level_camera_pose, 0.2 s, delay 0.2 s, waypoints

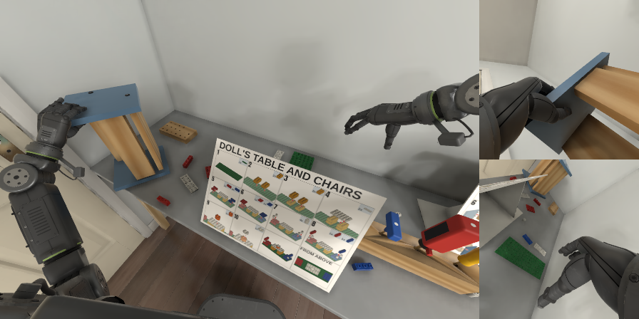R 335 295 353, 11 97 22, -79 -5 60, 81, tips 13 -11 103, 18 86 105, 4 90 105, -11 90 102, -23 85 87. L -455 278 434, -1 17 99, -35 92 -16, 11, tips 21 -32 105, 18 -58 107, 3 -53 108, -10 -47 103, -24 -75 92. Base. Camera 1345, 0 73 68, 100 0 0
R584574338511597522421495560081t500500500i500500500m500500500r500500500l500500500 L386569359499517599465592484011t500500500i500500500m500500500r500500500l500500500 B500500500

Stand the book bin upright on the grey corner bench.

Rt499500500i500503499m500499500l500503499 L391561371498531595460587471000t500469483i499515496m501509497r501505498l500498499
